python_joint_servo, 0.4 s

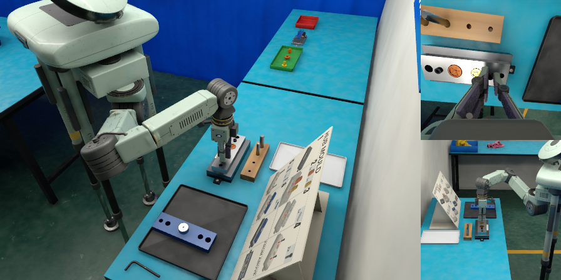R joints 43 105 -71 125 -67 97 -124, 558 139 875, 0 0 -100, 50 -86 0, 9. Torso joints 543. Base. Camera 1137 -389 1620, -59 48 -65, 66 75 -4
arm.servo_j([0.758, 1.826, -1.232, 2.185, -1.164, 1.689, -2.173])
arm.gripper.move(0.009)
torso.move(0.543)
base.move(0.000, 0.000, 0.000)

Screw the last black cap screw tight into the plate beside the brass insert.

arm.servo_j([0.793, 1.922, -1.278, 2.194, -1.118, 1.592, -1.232])
arm.gripper.move(0.000)
